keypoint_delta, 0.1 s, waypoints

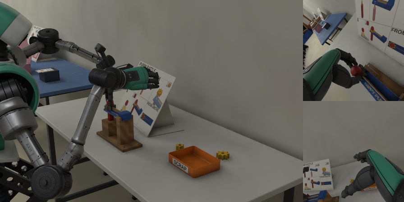R -57 354 1327, -1 51 86, 96 -24 15, 96, tips 15 -12 123, 21 106 124, 4 106 125, -13 107 122, -28 104 102. L -202 552 1732, 0 100 1, 19 1 -98, 28, tips 15 -25 125, 25 -68 126, 6 -67 126, -10 -43 55, -22 -42 50. Base. Camera 1484, -1 31 95, 100 2 0

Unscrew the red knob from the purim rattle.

R500500500 L499500500486500495515500505t501503500i500497500m500497500r500500500l501501500 B500500499
